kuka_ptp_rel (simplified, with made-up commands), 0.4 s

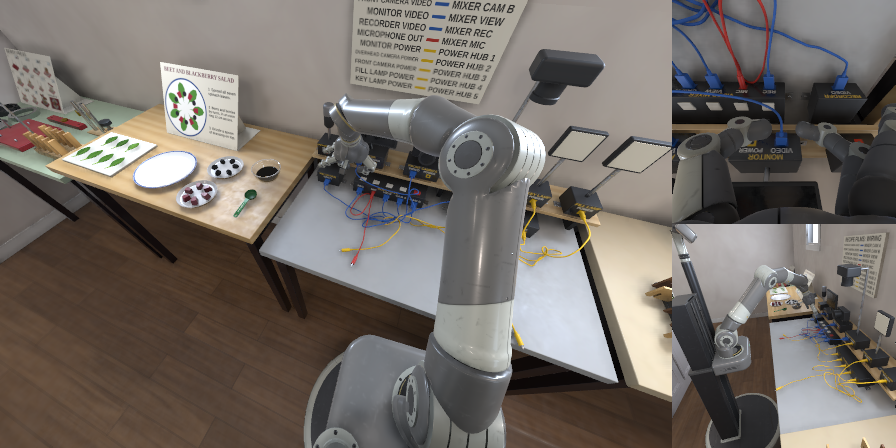R joints -5 40 39 80 -65 65 -44, 710 310 137, 39 -2 -92, 12 99 3, 29, tips 0 -27 157, 30 123 158, 0 25 160, -30 129 153. Torso joints 658. Base. Head 16 52. Camera 12 178 700, 59 17 -79, 28 -96 0

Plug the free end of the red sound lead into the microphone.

PTP_REL {A1 0.33, A2 -2.18, A3 0.36, A4 3.67, A5 0.52, A6 -1.30, A7 2.29}
GRIP(27.9)
SET_ring({ring_x 0.0, ring_y -6.2, ring_z 5.7})
